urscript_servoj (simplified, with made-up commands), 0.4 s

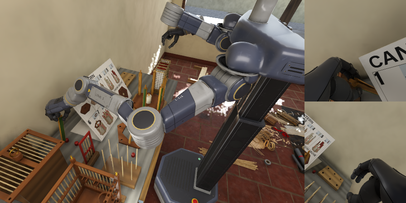R joints -7 106 97 123 -52 -110 -122, 409 -361 336, 36 7 -93, 91 19 36, 30, tips 15 24 124, 24 70 125, 6 69 125, -10 40 66, -21 39 60. L joints 42 74 -87 62 36 -53 56, 702 346 191, 16 7 -98, -91 -37 -18, 13, tips 15 -33 124, 24 -63 125, 6 -58 125, -10 -43 56, -22 -42 51. Torso joints 660. Base. Camera 209 693 735, 18 -74 -65, -95 -31 9
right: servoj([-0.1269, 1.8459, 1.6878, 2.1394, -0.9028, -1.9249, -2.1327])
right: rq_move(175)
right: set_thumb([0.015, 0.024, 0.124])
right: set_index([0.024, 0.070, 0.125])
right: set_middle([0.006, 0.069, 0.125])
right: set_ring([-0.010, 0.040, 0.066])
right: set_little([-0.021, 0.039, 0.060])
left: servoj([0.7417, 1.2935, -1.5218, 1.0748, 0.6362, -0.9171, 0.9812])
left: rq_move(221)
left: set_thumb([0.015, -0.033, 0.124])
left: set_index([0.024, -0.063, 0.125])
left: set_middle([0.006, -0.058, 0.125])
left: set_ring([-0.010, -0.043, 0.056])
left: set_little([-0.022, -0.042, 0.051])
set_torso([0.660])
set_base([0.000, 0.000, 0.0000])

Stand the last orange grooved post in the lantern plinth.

right: servoj([-0.1274, 1.8457, 1.6881, 2.1391, -0.9022, -1.9241, -2.1322])
right: set_thumb([0.014, 0.024, 0.124])
right: set_ring([-0.010, 0.040, 0.065])
left: servoj([0.7667, 1.2786, -1.5121, 1.1231, 0.6322, -0.9276, 1.0050])
left: rq_move(255)
left: set_thumb([0.015, -0.043, 0.121])
left: set_index([0.023, -0.058, 0.124])
left: set_middle([0.006, -0.054, 0.123])
left: set_ring([-0.010, -0.044, 0.056])
left: set_little([-0.021, -0.042, 0.051])
set_base([0.000, 0.000, -0.0003])
